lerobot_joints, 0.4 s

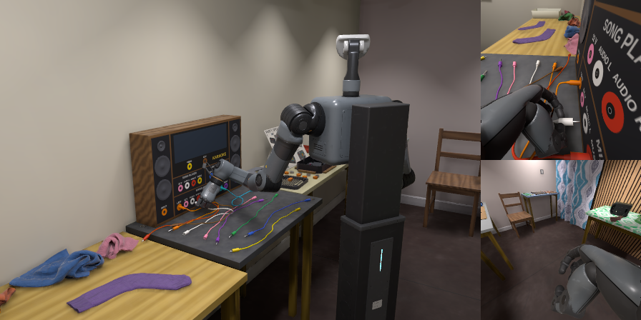R joints -10 14 -5 128 -28 -106 121, 421 -409 207, 53 -11 -84, -40 -91 -13, 10, tips 18 27 108, 26 65 109, 6 44 75, -13 40 67. L joints 17 12 2 68 -22 -91 159, 548 466 32, 48 28 -83, 78 -56 27, 1, tips 16 -33 108, 25 -55 109, 6 -45 64, -14 -43 57. Torso joints 772. Base. Camera -1133 986 702, 89 -39 -25, -41 -91 -1
{"right_j1.pos": -10.5, "right_j2.pos": 14.4, "right_j3.pos": -4.9, "right_j4.pos": 128.5, "right_j5.pos": -28.1, "right_j6.pos": -106.4, "right_j7.pos": 121.5, "right_grip.pos": 11, "right_thumb_x.pos": 17.8, "right_thumb_y.pos": 27.4, "right_thumb_z.pos": 107.9, "right_index_x.pos": 25.6, "right_index_y.pos": 65.0, "right_index_z.pos": 108.9, "right_middle_x.pos": 5.6, "right_middle_y.pos": 43.6, "right_middle_z.pos": 74.9, "right_ring_x.pos": -13.1, "right_ring_y.pos": 40.5, "right_ring_z.pos": 67.1, "left_j1.pos": 17.5, "left_j2.pos": 12.0, "left_j3.pos": 1.8, "left_j4.pos": 68.0, "left_j5.pos": -22.3, "left_j6.pos": -90.5, "left_j7.pos": 158.7, "left_grip.pos": 1, "left_thumb_x.pos": 15.8, "left_thumb_y.pos": -32.6, "left_thumb_z.pos": 108.1, "left_index_x.pos": 24.6, "left_index_y.pos": -54.6, "left_index_z.pos": 109.5, "left_middle_x.pos": 5.6, "left_middle_y.pos": -45.2, "left_middle_z.pos": 63.6, "left_ring_x.pos": -13.6, "left_ring_y.pos": -42.9, "left_ring_z.pos": 56.6, "t1.pos": 771.7, "forward.pos": 0.0, "left.pos": 0.0, "turn_left.pos": 0.0}

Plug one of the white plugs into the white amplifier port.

{"right_j1.pos": -10.5, "right_j2.pos": 14.4, "right_j3.pos": -4.9, "right_j4.pos": 128.5, "right_j5.pos": -28.1, "right_j6.pos": -106.4, "right_j7.pos": 121.5, "right_grip.pos": 11, "right_thumb_x.pos": 17.7, "right_thumb_y.pos": 27.6, "right_thumb_z.pos": 107.8, "right_index_x.pos": 25.9, "right_index_y.pos": 65.6, "right_index_z.pos": 109.0, "right_middle_x.pos": 5.6, "right_middle_y.pos": 43.6, "right_middle_z.pos": 74.8, "right_ring_x.pos": -13.1, "right_ring_y.pos": 40.5, "right_ring_z.pos": 67.0, "left_j1.pos": 19.5, "left_j2.pos": 12.5, "left_j3.pos": 2.0, "left_j4.pos": 64.8, "left_j5.pos": -22.1, "left_j6.pos": -89.4, "left_j7.pos": 159.8, "left_grip.pos": 0, "left_thumb_x.pos": 17.9, "left_thumb_y.pos": -41.1, "left_thumb_z.pos": 104.6, "left_index_x.pos": 23.6, "left_index_y.pos": -46.6, "left_index_z.pos": 104.5, "left_middle_x.pos": 5.6, "left_middle_y.pos": -45.2, "left_middle_z.pos": 63.6, "left_ring_x.pos": -13.6, "left_ring_y.pos": -42.8, "left_ring_z.pos": 56.6, "t1.pos": 771.7, "forward.pos": 0.0, "left.pos": 0.0, "turn_left.pos": 0.0}
